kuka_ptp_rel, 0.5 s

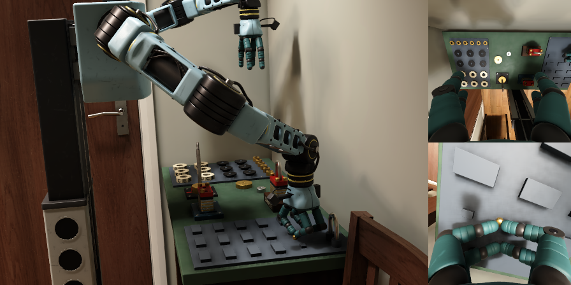R joints 49 46 -83 84 62 -65 -67, 450 -244 807, 0 0 -100, -35 94 0, 2, tips 19 -9 109, 19 9 109, -19 7 108, -19 -6 108. L joints 110 55 -94 108 -75 98 -36, 442 215 1193, 0 0 -100, 0 -100 0, 112, tips 19 66 131, 19 -66 131, -19 -66 131, -19 66 131. Torso joints 815. Base. Camera 99 -1387 1305, 13 97 -21, 99 -14 -5

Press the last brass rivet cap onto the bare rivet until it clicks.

R: PTP_REL {A1 0.94, A2 -0.45, A3 -3.18, A4 13.81, A5 -5.11, A6 -5.29, A7 -1.61}
R: GRIP(0.0)
R: SET_thumb({thumb_x 0.0, thumb_y 1.5, thumb_z -0.8})
R: SET_index({index_x 0.0, index_y -2.6, index_z -1.4})
R: SET_middle({middle_x 0.0, middle_y -2.4, middle_z -1.7})
R: SET_ring({ring_x 0.0, ring_y 2.4, ring_z -1.9})
